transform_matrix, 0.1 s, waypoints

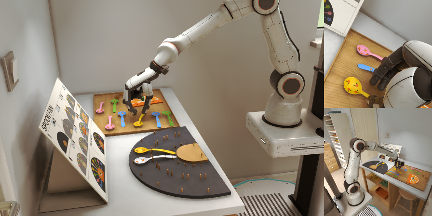R 688 -68 56, 1 1 -100, 99 -14 0, 19, tips 21 46 176, 33 86 178, 9 87 178, -14 57 94, -30 55 85. Base. Camera 732 1252 627, -10 -91 -39, -99 12 -2
matrix: 0.138 0.990 0.006 0.688 0.990 -0.138 0.010 -0.068 0.010 0.005 -1.000 0.056; gripper: 0.019; thumb: 0.021 0.046 0.176; index: 0.033 0.086 0.178; middle: 0.009 0.087 0.178; ring: -0.014 0.057 0.094; little: -0.030 0.055 0.085
base: 0.000 0.000 0.000

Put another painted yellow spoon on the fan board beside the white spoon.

matrix: 0.177 0.984 0.014 0.690 0.984 -0.177 -0.002 -0.078 0.001 0.014 -1.000 0.047
